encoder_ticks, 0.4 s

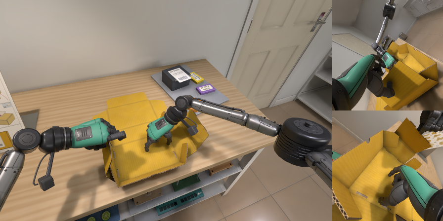R joints 76 29 -83 68 108 -61 -62, 542 -51 16, 0 -1 -100, -1 100 -1, 50, tips 15 4 124, 15 94 125, 7 44 74, -9 40 66, -21 39 59. L joints 49 43 -38 91 109 -66 -78, 528 105 140, 28 -42 -86, 13 91 -40, 28, tips 16 -17 106, 16 -78 107, 6 -44 75, -10 -40 66, -22 -39 59. Torso joints 284. Base. Camera 183 72 614, 64 -27 -72, -35 -94 3
2917,2377,1102,2823,3278,1350,1342,50,15,4,124,15,94,125,7,44,74,-9,40,66,-21,39,59,2606,2542,1620,3079,3285,1296,1165,28,16,-17,106,16,-78,107,6,-44,75,-10,-40,66,-22,-39,59,284,0,0,2048

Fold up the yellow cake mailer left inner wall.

2912,2368,1090,2806,3267,1347,1337,34,14,9,125,17,75,126,7,44,75,-10,40,65,-21,39,59,2617,2486,1586,3078,3233,1333,1200,28,15,-17,106,16,-77,107,6,-44,75,-10,-40,66,-21,-40,59,284,0,0,2048
